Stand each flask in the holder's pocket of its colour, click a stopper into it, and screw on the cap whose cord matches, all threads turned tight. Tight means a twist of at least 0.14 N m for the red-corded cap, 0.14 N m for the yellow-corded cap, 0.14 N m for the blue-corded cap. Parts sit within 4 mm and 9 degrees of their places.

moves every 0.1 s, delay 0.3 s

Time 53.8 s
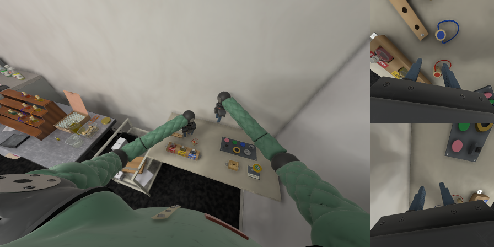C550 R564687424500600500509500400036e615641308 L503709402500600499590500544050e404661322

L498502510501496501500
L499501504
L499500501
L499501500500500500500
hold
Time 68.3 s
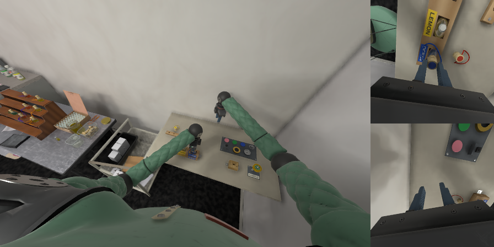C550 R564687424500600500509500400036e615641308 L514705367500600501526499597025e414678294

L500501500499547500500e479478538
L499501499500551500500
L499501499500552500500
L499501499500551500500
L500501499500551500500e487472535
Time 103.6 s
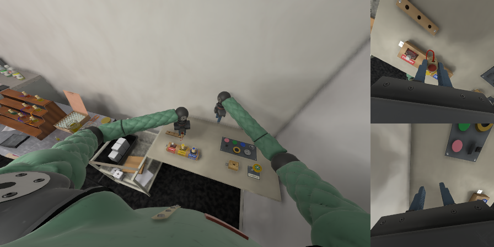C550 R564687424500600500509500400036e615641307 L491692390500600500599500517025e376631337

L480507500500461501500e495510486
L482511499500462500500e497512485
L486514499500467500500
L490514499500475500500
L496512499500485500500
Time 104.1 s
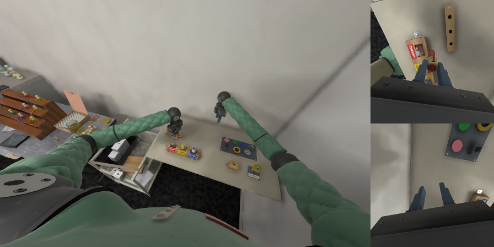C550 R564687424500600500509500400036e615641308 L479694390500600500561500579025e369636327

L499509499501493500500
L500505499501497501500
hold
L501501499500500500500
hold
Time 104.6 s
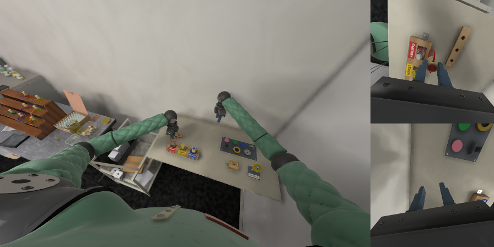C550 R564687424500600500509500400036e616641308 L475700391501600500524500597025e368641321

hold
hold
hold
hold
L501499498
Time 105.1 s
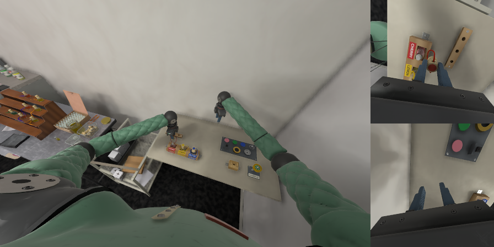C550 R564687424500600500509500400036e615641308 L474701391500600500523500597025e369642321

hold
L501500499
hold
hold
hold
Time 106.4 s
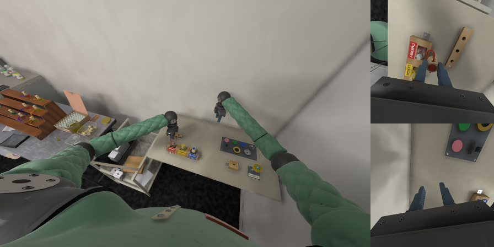C550 R564687424500600500509500400036e615641308 L474701389500600500523500597025e368642320

L500503488e500499501
L500504493
L500506497
L501507498
L501507498
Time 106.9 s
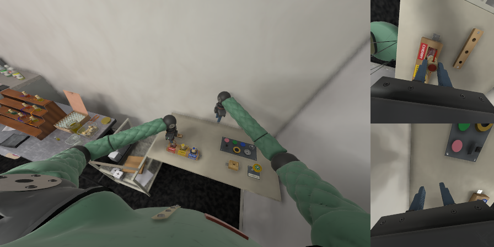C550 R564687424500600500509500400036e616641308 L474701381500600500523500597025e365642317

L501508499
L500508499
L500507499
L500505499
hold
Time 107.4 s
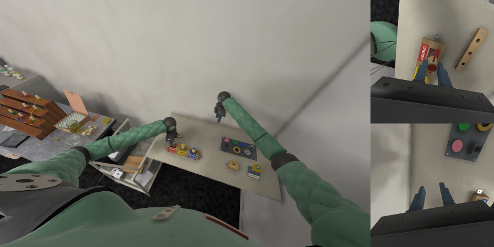C550 R564687424500600500509500400036e615641308 L474705380500600500523500597025e365642316

hold
L501501499500512500500
L501501499500525500500
L501501499500538500500
L501501499500548500500e497481520
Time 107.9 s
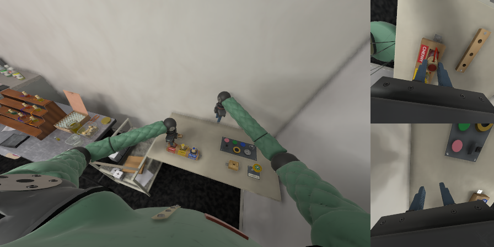C550 R564687424500600500509500400036e615641308 L473707381500600500523500597025e365643315

L501501499500554500500
L501501499500554500500
L500501499500554500500
L500501498500554500500e500481518
L500501498500555500500
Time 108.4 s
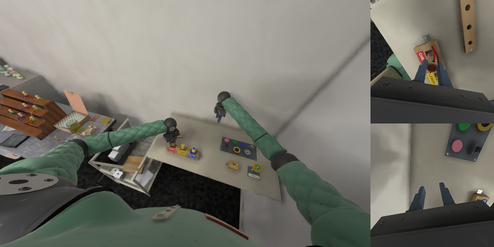C550 R564687424500600500509500400036e615641308 L474707381500600500584500554025e363635323

L500501498500555500500
L500501498500554500500
L501501498500554501500e505484518
L501501499500553501500
L500501499499554501500
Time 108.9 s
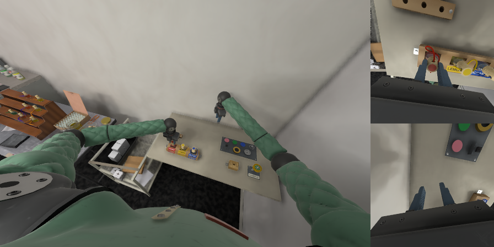C550 R564687424500600500509500400036e615641308 L473707380501600500589500455025e360625330

L500501499500555500500
L500501498500555500500e505484515
L500501498500555501500
L500501499500554501500
L500501499500554501500
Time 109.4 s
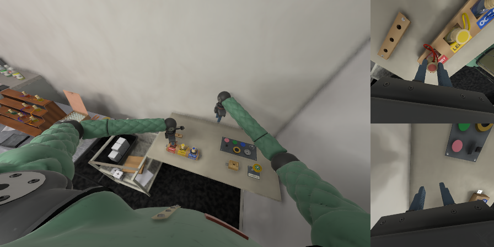C550 R564687424500600500509500400036e615641308 L474707380501600500507500400025e360616337

L500501499500555501500
L500501499501554500500e507485514
L500501499501553500500
L500501499500554501500
L500501499500552501500
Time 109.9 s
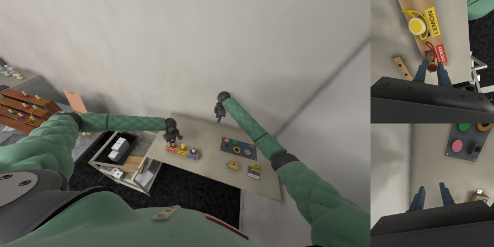C550 R564687424500600500509500400036e615641308 L474707380500600500417500444025e361608343

L500501499501543501500
L500501499501530500500
L500501499500517500500
hold
hold
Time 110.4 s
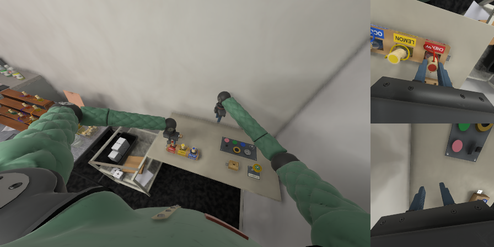C550 R564687424500600500509500400036e615641308 L473708380500600500407500536025e363600348

hold
L501501499500499501516
hold
hold
L501500499501500500500
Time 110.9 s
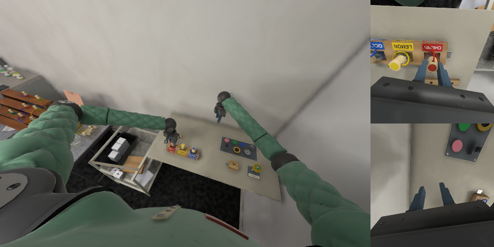C550 R564687424500600500509500400036e615641308 L473708380501600500413501549025e363599349

hold
L501496498500493500500e503498503
L501491499500484500500
L500492499500470500500
L500497499500455500500
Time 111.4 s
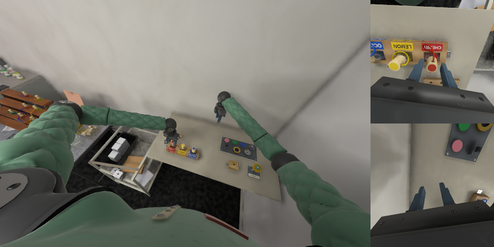C550 R564687424500600500509500400036e616641307 L473708380500600500412500548041e364599349

L501500499500449500500
L501500499500448500500e502514495
L501501499500448500500
L501501499500446500500
L500500498500447501500
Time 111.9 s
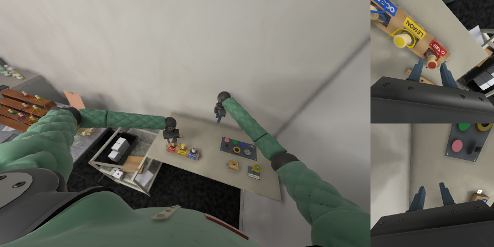C550 R564687424500600500509500400036e616641307 L473705380500600500403500477041e362603346

L500500498500447500500e503513494
L501500499500448500500
L501500499500448500500
L501501499500448500500
L501501499500447500500
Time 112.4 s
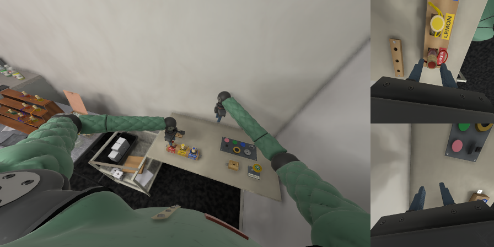C550 R564687424500600500509500400036e616641308 L473705380500600500469500405041e360610340

L501500499500447500500e504514494
L500500499500448501500
L500500499500447501500
L500501499500447500500
L501501499501447500500
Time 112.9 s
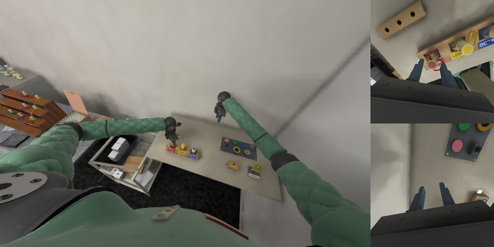C550 R564687424500600500509500400036e616641308 L474705380500600500563499423041e360618335

L501500499501447500500e506516491
L501500498500448500500
L501501499500447500500
L501501499500447500500
L500500499500448500500e508518489
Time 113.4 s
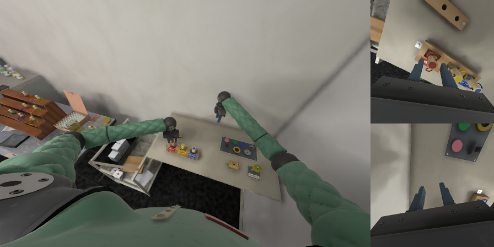C550 R564687424500600500509500400036e616641308 L473705380500600500599500512041e361627328

L500500498500456500500
L500500499500467501500
L501501499501481500500
hold
hold
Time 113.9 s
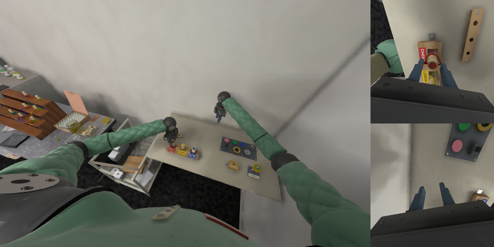C550 R564687424500600500509500400036e616641308 L473705380500600499550500586041e363637320

L501500499500500501479
hold
hold
hold
hold
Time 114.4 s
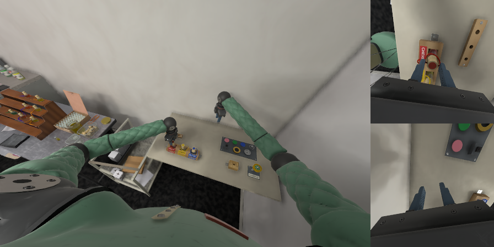C550 R564687424500600500509500400036e616641308 L474705380500600500540500592026e364639318

L500500499500501500494
hold
L501500499500500500500
hold
hold
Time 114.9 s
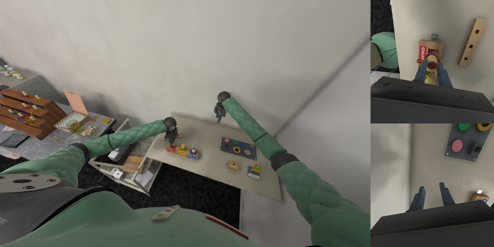C550 R564687424500600500509500400036e615641308 L473705381500600500541500591025e364639318

L500500499500509500500
L500500499500521500500
L500500499500535500500e499486516
L501500498500546500500
L501500499500550500500
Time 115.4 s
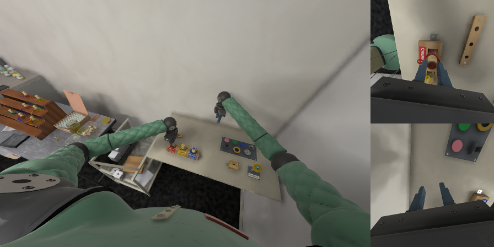C550 R564687424500600500509500400036e615641308 L473705381500600500549500587025e364639319

L501500498500551500500e501482518
L500500498500551500500
L500500499500551500500
L500500499500551500500
L501500499500552501500e503484517
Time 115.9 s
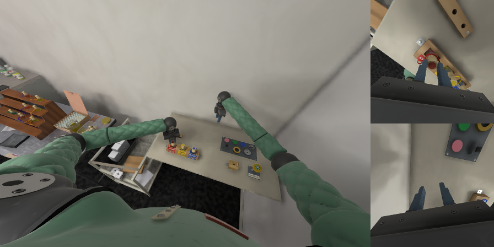C550 R564687424500600500509500400036e616641308 L474705380500600500599500515025e361630326

L501501499500552501500
L500501499500551500500
L500500499500552500500
L500500498500553500500e504484515
L501501499500552500500
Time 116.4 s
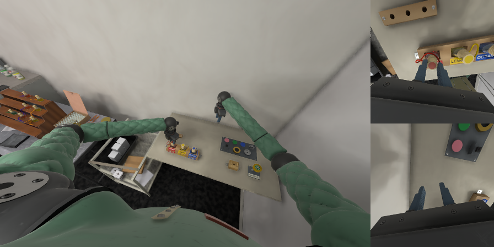C550 R564687424500600500509500400036e616641308 L474705380500600500568500427025e360621333

L501501499500551500500
L501501498500551500500
L500501498500551500500e505486513
L500501498500552500500
L500501499500551500500
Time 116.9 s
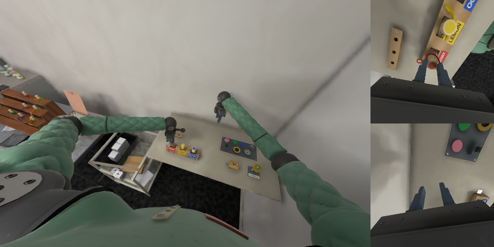C550 R564687424500600500509500400036e616641308 L474705380500600500476500403025e360612339

L500501499500549501500
L500501499500545501500
L500500499500539501500e507489511
L500500499500534501500
L500500499500528501500
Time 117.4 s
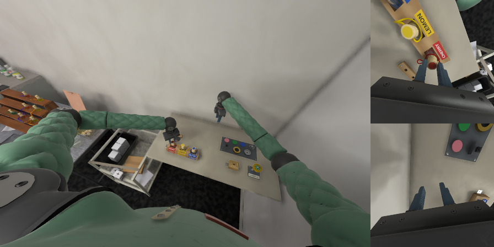C550 R564687424500600500509500400036e615641308 L473705380500600500407500464025e361605344

L500500499500523501500
L500500499500519501500
L500500499500516501500
L500500499500513501500
L500500499501508501500
